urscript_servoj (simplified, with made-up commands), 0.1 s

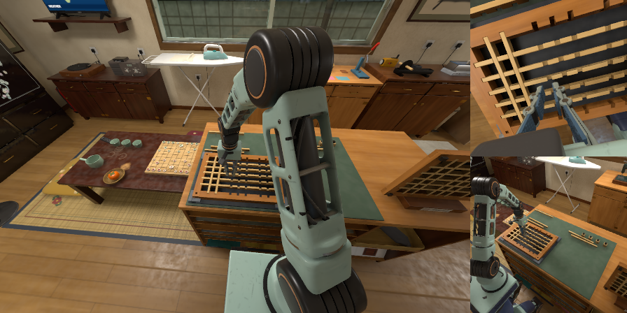R joints -25 34 1 109 -1 38 26, 454 203 80, 0 0 -100, 1 -100 0, 20. Torso joints 340. Base. Head 5 48. Camera -1 141 695, 67 6 -74, 9 -100 0
servoj([-0.4337, 0.5879, 0.0184, 1.8959, -0.0201, 0.6559, 0.4564])
rq_move(218)
set_torso([0.340])
set_base([0.000, 0.000, 0.0000])
set_head([0.0869, 0.8333])

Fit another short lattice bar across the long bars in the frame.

servoj([-0.4349, 0.5884, 0.0177, 1.8953, -0.0207, 0.6565, 0.4576])
set_base([0.000, 0.027, 0.0000])
set_head([0.0882, 0.8331])
